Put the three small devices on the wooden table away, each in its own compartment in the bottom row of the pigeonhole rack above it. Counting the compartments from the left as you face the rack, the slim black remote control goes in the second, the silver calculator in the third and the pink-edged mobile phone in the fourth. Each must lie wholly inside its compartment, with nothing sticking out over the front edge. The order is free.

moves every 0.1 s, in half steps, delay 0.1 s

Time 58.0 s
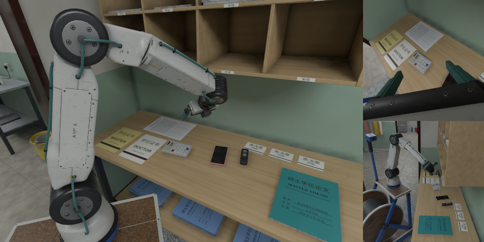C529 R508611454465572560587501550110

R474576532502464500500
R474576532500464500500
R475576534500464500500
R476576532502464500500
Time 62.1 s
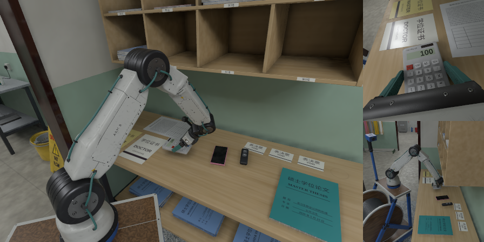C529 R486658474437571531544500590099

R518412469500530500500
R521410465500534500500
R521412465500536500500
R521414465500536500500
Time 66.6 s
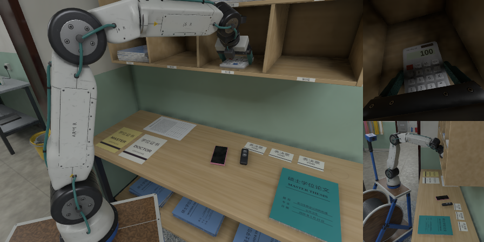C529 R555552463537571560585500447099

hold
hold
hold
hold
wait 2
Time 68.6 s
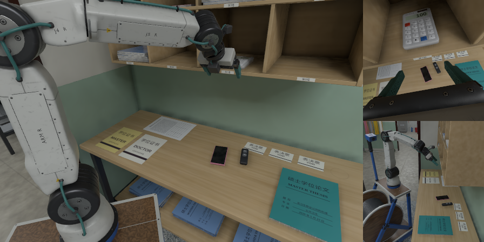C529 R536562435535570562587500451102

R500602510500492500500
R500600512500494500500
R501600515500494500500
R501600516500494500500
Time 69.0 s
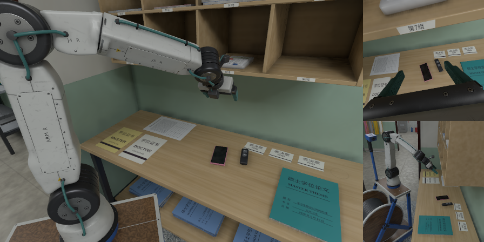C529 R536585437532570564590500456102

R501600516500494502500
R501598516500492502500
R502600519498492500500
R501598518498494500500
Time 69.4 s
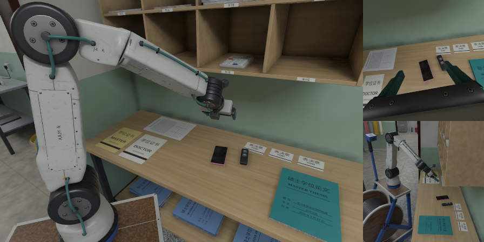C529 R537607441528570566592500461102

R501600516500494500500
R501598516500494500500
R501600516500496500500
R501598516500496500500
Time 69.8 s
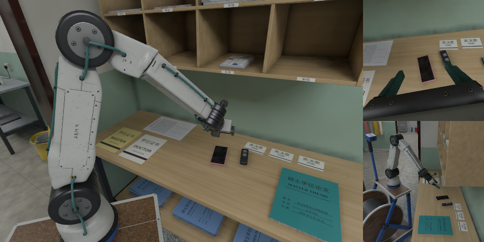C529 R537630445525570567594500465102

R501586516500494500500
R499570514
R498552508500498500500
R499534504498498500500
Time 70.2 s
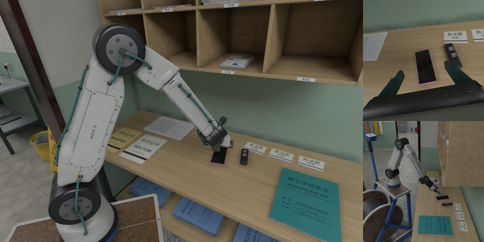C529 R537648448522570567595500468102

R500516502
hold
hold
hold
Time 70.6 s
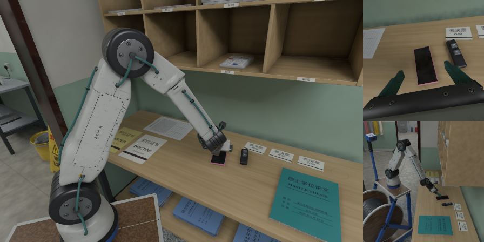C529 R537651448522571567595500469102

R504520513
R507542528
R509554536
R509554536
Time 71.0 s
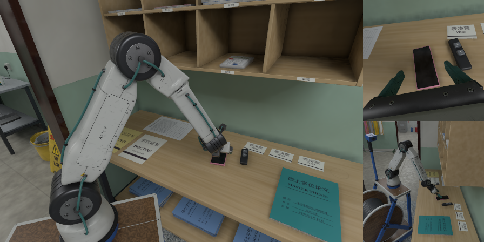C529 R538659454522571567595500469102

R508550530
R508538524
R503526515
R502516509
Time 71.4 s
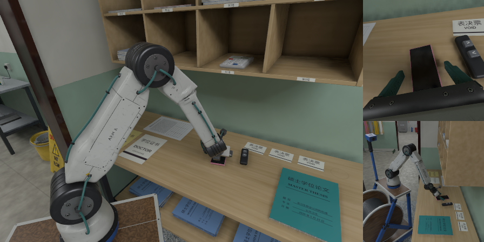C529 R540668459522571567595500469102

R501506504
hold
hold
R500500500500500500460
R500500500500500500460
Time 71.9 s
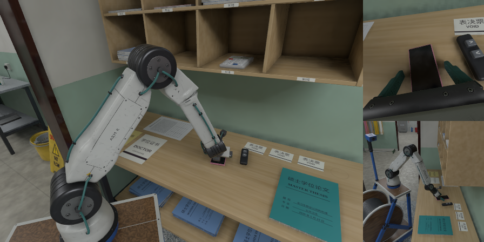C529 R540668460522571567595500469102

R500500500500500500460
R500500498500500500460
R500500498500500500460
R500500500500500500490
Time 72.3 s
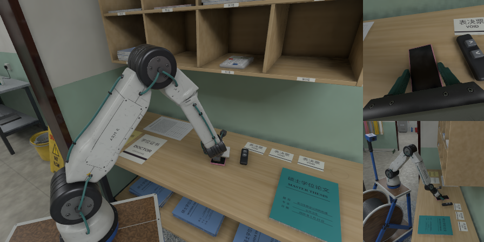C529 R540669459522571567595500469071

R500492500500500500490
R498480498500500500490
R502462490
R508444481
R514428468502502500500
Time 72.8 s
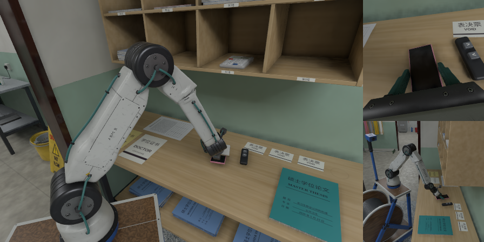C529 R541663458522571567595500469071

R520418457502504500500
R526416450500504500500
R529416446500504500500
R529418444500506500500
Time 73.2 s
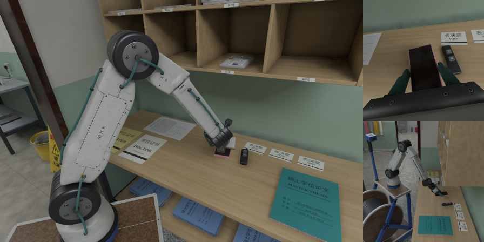C529 R545645448524571567594500466071

R531418443500506500500
R531418443500504500500
R531418443500504500500
R531420445500506500500
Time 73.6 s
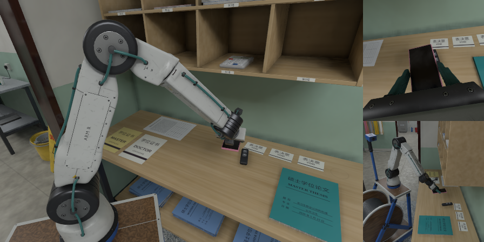C529 R552627435526571566593500463071

R531418445500506498500
R531418443500506498500
R531418443500506500500
R531420445500506500500
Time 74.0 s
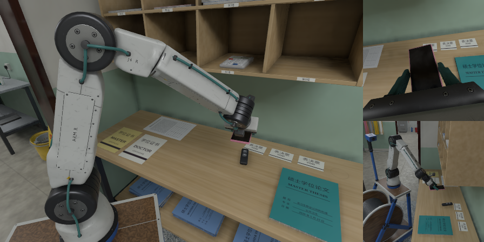C529 R558609422530571564591500459071

R531420447500504500500
R531418445500504500500
R531418445500506500500
R531416445500506500500
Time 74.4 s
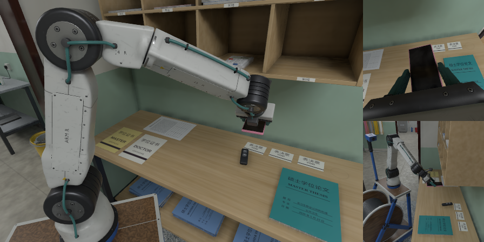C529 R565591410532571563589500455071

R531416447500506500500
R533418447500506500500
R533418447500504500500
R534416450500504500500
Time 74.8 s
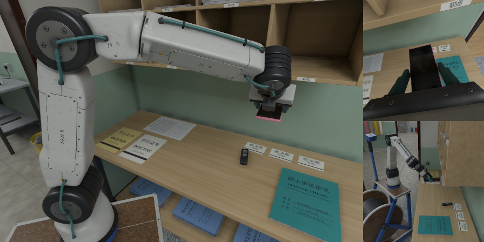C529 R572572398534571561587500451071

R537414454500506498500
R538420462
R536432472502502500500
R530446481502502500500
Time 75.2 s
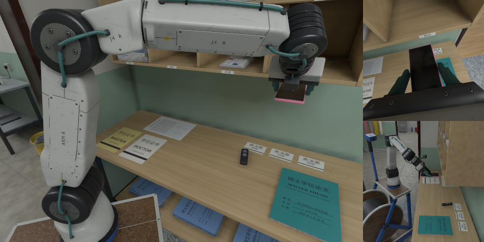C529 R580554388536571560586500449071

R520462490
R511476494500502498500
R507490497
hold
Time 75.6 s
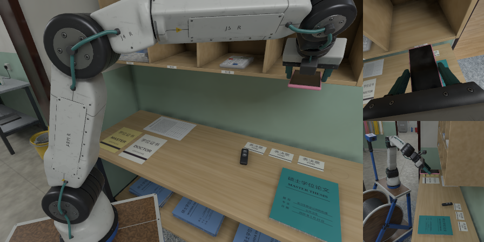C529 R584547386537571560585500448071

hold
hold
R511502518
R523504541
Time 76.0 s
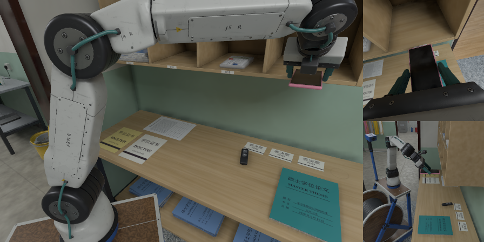C529 R584547386537571560585500447071

R537506564
R546504578
R552506587
R550502587
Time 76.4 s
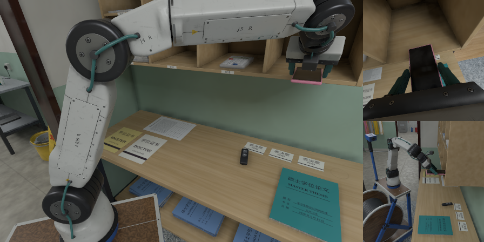C529 R594548401537571560585500447071

R550502587
R550504587
R544506578
R537504564
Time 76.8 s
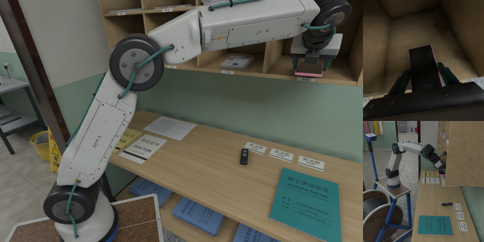C529 R605550420537571560585500448071

R528506546
R519512530
R510510514
R503506507500500500531
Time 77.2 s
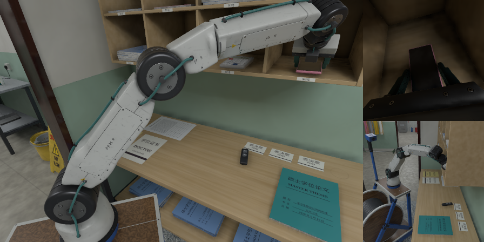C529 R611552429537571560585500447071

R500504502
hold
hold
hold
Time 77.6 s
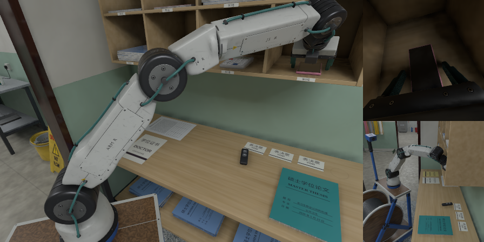C529 R611553430537571560585500447102

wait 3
R494490489
R486480477
R475474459
R466478443
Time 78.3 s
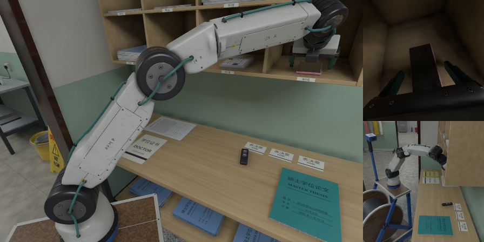C529 R609550427537571560585500448102

R455482428
R448490421500500500464
R441504424502498498500
R439524435503496496500
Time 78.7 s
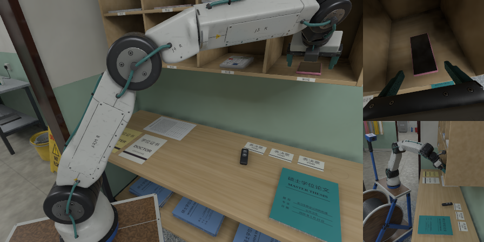C529 R598547410538570561585500448102

R445552459500496498500
R456578483498494500500
R471592511498494502500
R483594527498494502500
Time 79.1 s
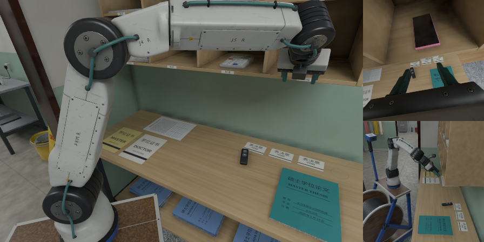C529 R587561404536569562587499451066

R486592540498494502500
R483588544498494502500
R479586547498494502500
R475588544500496502500
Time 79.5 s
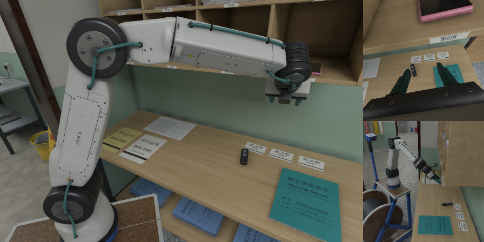C529 R584581413533570563589499455066

R471586543500496500500
R470586541500496500500
R468586541502496500500
R468586539502496500500
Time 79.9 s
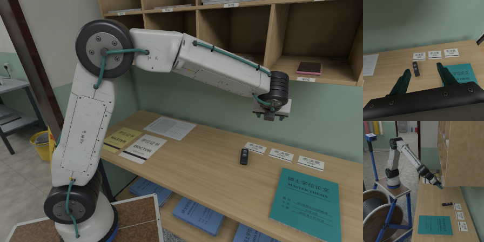C529 R578601422530570564591499458066

R470588537500494502500
R472590537500494502500
R477590536500494500500
R479592535
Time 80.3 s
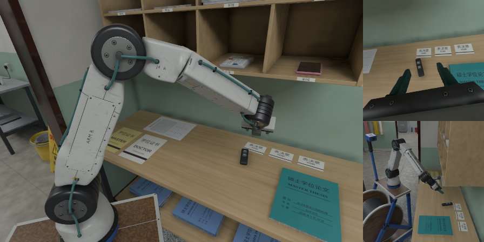C529 R571620431527570566592500461066

R483594535500496500500
R487590534500494500500
R492580531500494500500
R493566525500496500500
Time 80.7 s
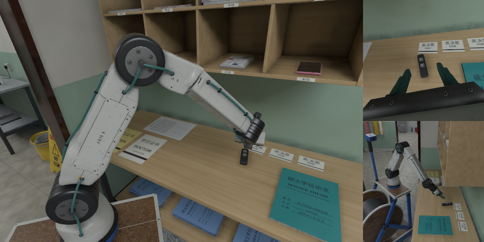C529 R568641439525570566594500465066

R495548517
R496532511500498500500
R499516506
hold
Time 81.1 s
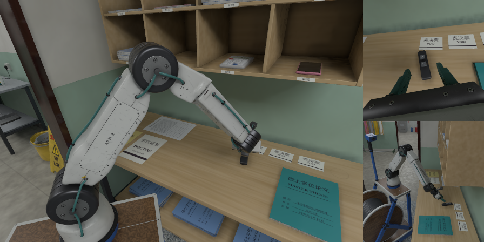C529 R567651443523571567594500467066

hold
hold
hold
R502520513
R505540527
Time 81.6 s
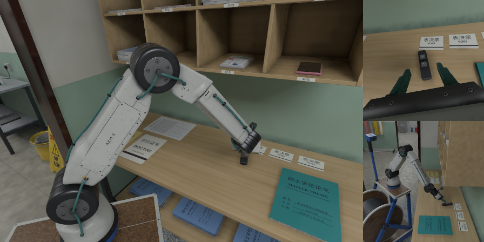C529 R568652444524570567594500467066

R509554536
R510554534
R508550530
R508538524
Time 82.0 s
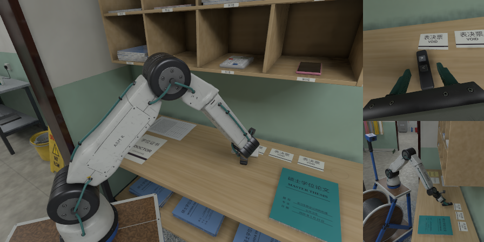C529 R570664451523571567594500467066

R505526517
R502516509
hold
hold
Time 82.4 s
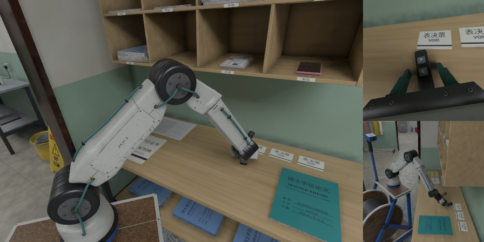C529 R571668454523571567594500467066

R500500500500498500460
R500500500500498500460
R500500500500500500460
hold
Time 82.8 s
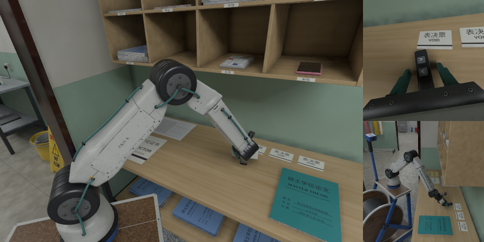C529 R571668454523571567595500468046

R500500500500500500460
R500500500500500500490
R500496500500500500490
R500486498500500500490
R497472495
